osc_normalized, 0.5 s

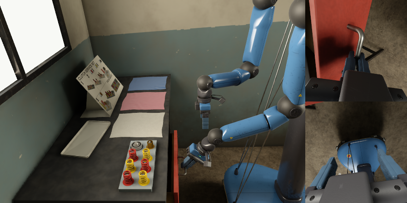R 390 10 830, 0 0 -100, 0 -100 0, 94. L 504 212 710, 65 0 -76, -76 -1 -65, 10. Base. Camera 510 1079 1545, 12 -87 -48, -99 -8 -9

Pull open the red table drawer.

[0.000, 0.000, 0.000, 0.000, 0.000, 0.000, -1.00, -0.076, 0.000, 0.000, 0.000, 0.000, 0.000, 0.99, 0.000, 0.000, 0.000]
